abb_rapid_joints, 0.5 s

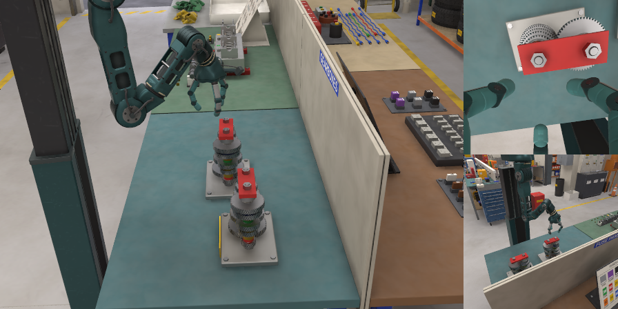R joints -14 -3 141 18 -101 161, 343 98 259, 0 -1 -100, -74 -67 0, 68, tips 0 -42 153, 37 21 153, -36 21 152. Torso joints 829. Base. Camera 201 -1336 914, 12 86 -50, 99 -16 -4
MoveAbsJ [-13.8,-3.4,140.9,17.8,-100.7,160.7], vmax, fine, tool0;
g_MoveTo 67.8;
Set_thumb [0.0,-42.3,152.7];
Set_index [36.7,21.2,152.8];
Set_middle [-36.3,20.9,152.4];
Set_torso [829.2];
Set_base [0.0,0.0,0.0];

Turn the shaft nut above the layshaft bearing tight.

MoveAbsJ [-34.7,-0.7,138.7,18.3,-101.3,161.0], vmax, fine, tool0;
g_MoveTo 68.2;
Set_thumb [0.0,-42.4,152.6];
Set_index [37.2,21.4,152.7];
Set_middle [-36.7,20.7,152.3];
